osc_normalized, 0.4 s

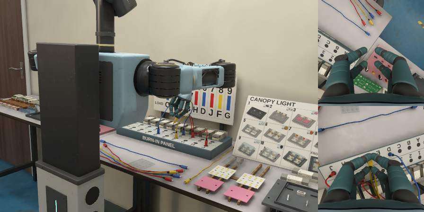R 483 -24 171, -25 23 -94, 28 95 16, 0, tips 19 -3 130, 19 6 132, -19 7 131, -19 -10 132. L 363 348 234, -17 -12 -98, -57 82 0, 15, tips 19 16 131, 19 -16 131, -19 -16 131, -19 16 131. Base. Camera -658 -723 504, 80 56 -22, 58 -82 3

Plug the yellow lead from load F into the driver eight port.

[0.240, -0.424, 0.034, -0.167, -0.511, 0.410, 0.99, 0.000, 0.000, 0.000, 0.000, 0.000, 0.000, 0.000, 0.000, 0.000, 0.000, 0.000, 0.000, 0.000, 0.000, 0.000, 0.000, 0.000, 0.000, 0.71, 0.000, 0.000, 0.000, 0.000, 0.000, 0.000, 0.000, 0.000, 0.000, 0.000, 0.000, 0.000, 0.000, 0.000, 0.000]
